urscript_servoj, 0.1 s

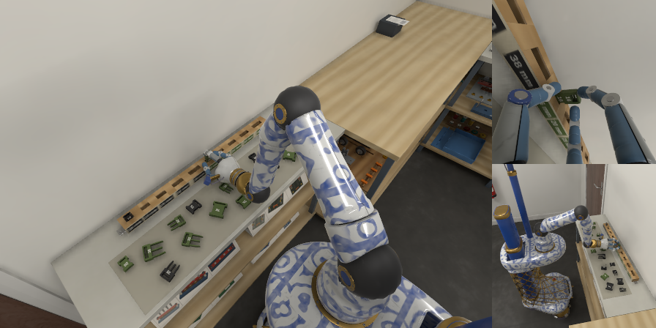R joints 23 55 13 124 -10 -75 35, 644 -78 69, 98 -5 -18, 9 -72 69, 35, tips 0 -31 147, 13 8 148, -25 16 148. Torso joints 507. Base. Camera 101 283 793, 45 -45 -77, -73 -69 -2
servoj([0.4051, 0.9554, 0.2292, 2.1629, -0.1801, -1.3173, 0.6141])
rq_move(192)
set_thumb([0.000, -0.031, 0.147])
set_index([0.013, 0.008, 0.148])
set_middle([-0.025, 0.016, 0.148])
set_torso([0.507])
set_base([0.000, 0.000, 0.0000])

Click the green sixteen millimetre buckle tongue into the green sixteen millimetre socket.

servoj([0.4138, 0.8513, 0.1392, 2.2559, -0.3614, -1.2308, 0.5471])
rq_move(194)
set_index([0.012, 0.007, 0.147])
set_middle([-0.026, 0.016, 0.148])
set_base([0.000, 0.000, 0.0001])
